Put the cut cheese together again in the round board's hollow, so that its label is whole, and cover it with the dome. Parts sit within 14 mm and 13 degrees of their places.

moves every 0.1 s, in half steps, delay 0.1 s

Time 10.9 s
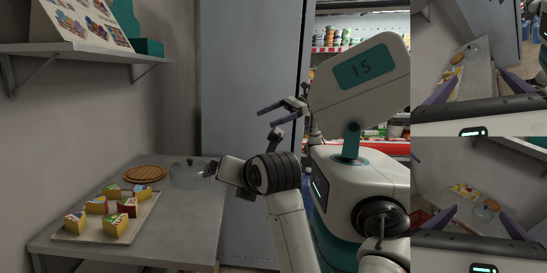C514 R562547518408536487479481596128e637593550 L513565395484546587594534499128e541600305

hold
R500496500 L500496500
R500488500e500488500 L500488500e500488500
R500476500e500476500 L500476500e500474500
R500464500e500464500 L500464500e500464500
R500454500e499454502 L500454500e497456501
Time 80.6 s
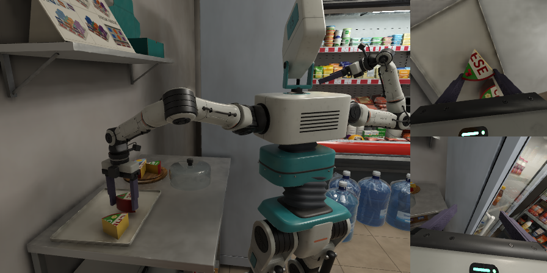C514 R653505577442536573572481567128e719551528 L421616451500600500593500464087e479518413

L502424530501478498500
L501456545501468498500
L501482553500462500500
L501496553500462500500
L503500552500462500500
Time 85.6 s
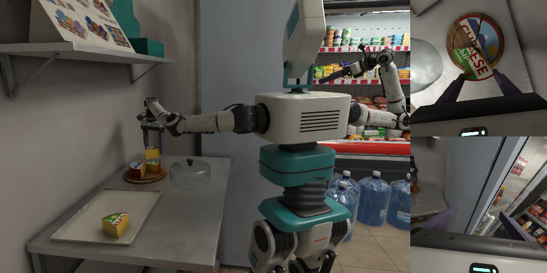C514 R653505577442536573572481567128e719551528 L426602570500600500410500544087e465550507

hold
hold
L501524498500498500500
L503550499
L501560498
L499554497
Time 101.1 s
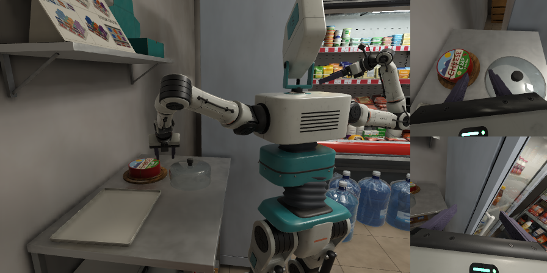C514 R653505577442536573572481567128e719551528 L448595529489573568599500515060e476509421

L560484498513534500500
L560484498513534500500
L561484496513534500500
L559484495513534498500
L555484494512532496500
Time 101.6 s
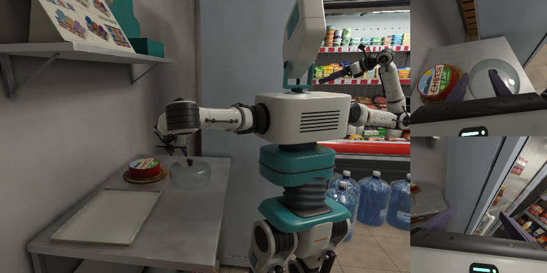C514 R653505577442536573572481567128e719551528 L467590528515563576598500481060e481525410

L544486494510526497500
L531490496507518498500
L517496500
L504500499500502500500
hold
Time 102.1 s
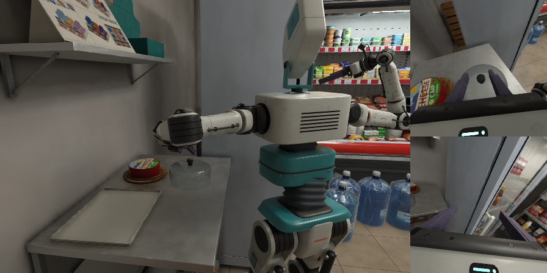C514 R653505577442536573572481567128e719551528 L476588527529557577593500465060e483533407

hold
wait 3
L506516513500502500488
L513534524
L512546525
L510548518
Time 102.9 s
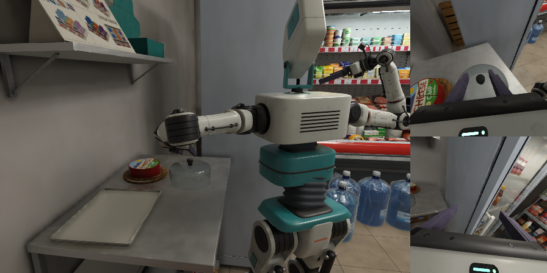C514 R653505576442536573572481567128e719551528 L477591530530557576593500463060e480533410

L507544511
L502536505
L499520502
hold
L500502500
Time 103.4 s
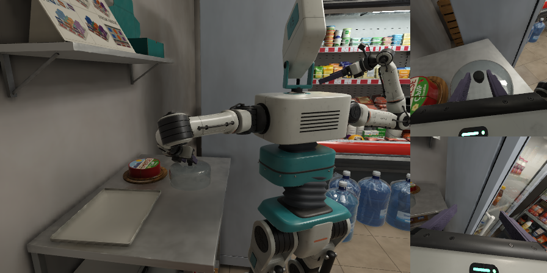C514 R653505577442536573572481567128e719551528 L478602533530557577593500464048e476535414

L500500500500500500460
L500500500500500500460
L500500500500500500460
hold
hold
L500500500500500500469
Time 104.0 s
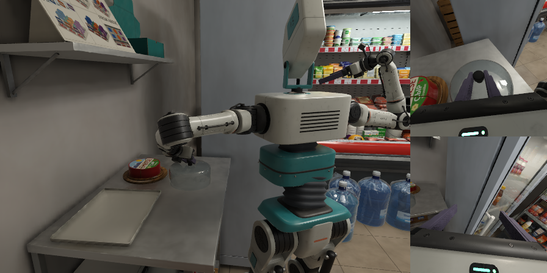C514 R653505577442536573572481567128e719551528 L478602533530557576593500464031e475535414

hold
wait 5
L500474500e509502493
L500446500e513492488
L495420502500498500500e515482488
L483410507502496501500e511482493
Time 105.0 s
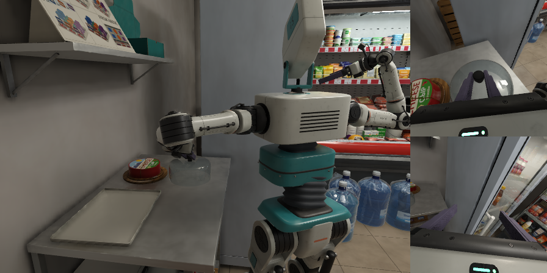C514 R653505577442536573572481567128e719551528 L478594533530558576593500464031e477534412

L452430515501488498500e499494504
L421452527503480499500
L404478532502476501500
L397494534502476501500
L397500534502474501500
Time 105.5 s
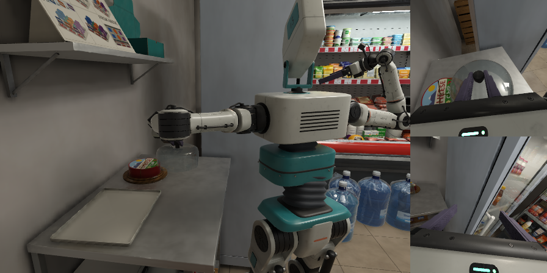C514 R653505577442536573572481567128e719551528 L460581539518558580598500478031e475531414

L398500532502474501500
L396498531502474501500
L396500531499474502500
L398500532499474502500
L403498530502476501500
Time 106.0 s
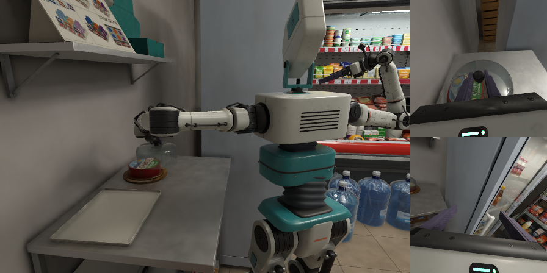C514 R653505577442536573572481567128e719551528 L432581548499558582600500502031e467531425

L422498524502480501500
L444498514499486502500
L472496507499492502500
hold
L500498500
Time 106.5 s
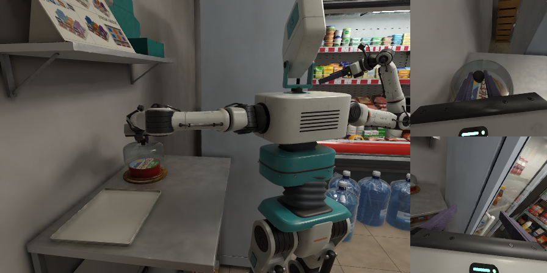C514 R653505577442536573572481567128e719551528 L416581553488558581599500515031e461532434

L500498500502500501500
hold
hold
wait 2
L501520498
L501542498
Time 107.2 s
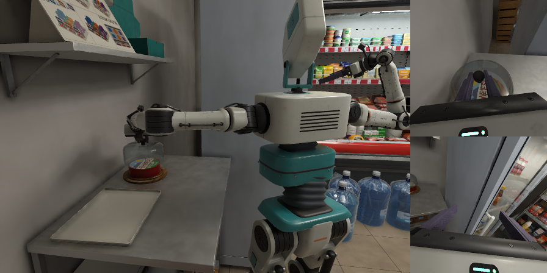C514 R653505577442536573572481567128e719551528 L416581553487557581599500515031e462532433

L500556500
L500556500
L501544498
L501530498
L501520498
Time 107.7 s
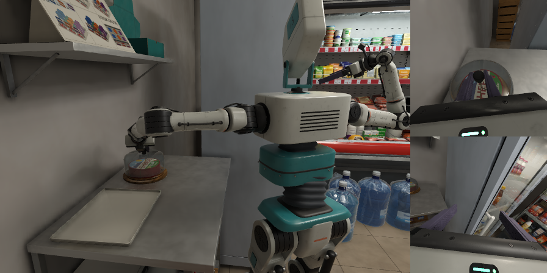C514 R653505577442536573572481567128e719551528 L416594553487557581599500515031e460534436

L500516500
L500512500
L500506500500500500533
hold
hold
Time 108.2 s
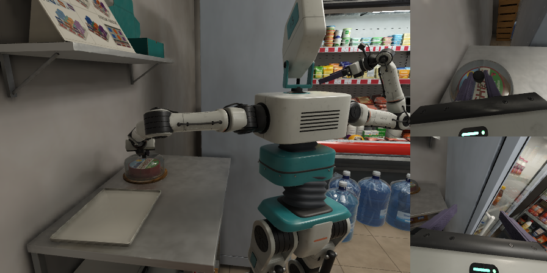C514 R653505577442536573572481567128e719551528 L416599553487557581599500515031e460535437

hold
hold
hold
hold
hold
L503480492500500500506e505504487
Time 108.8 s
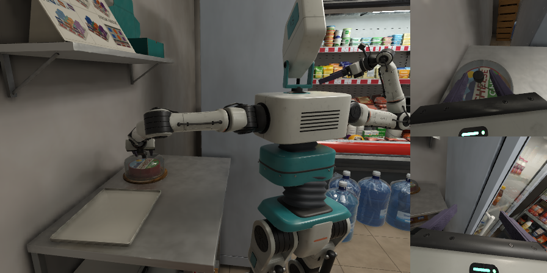C514 R653505577442536573572481567128e719551528 L416599553487557581599500515064e460535437

L504458482500500500526e513494475
L505440468e519486464
L510432455500500500540e526480456
L508430446500500500524
L509436444500502500524
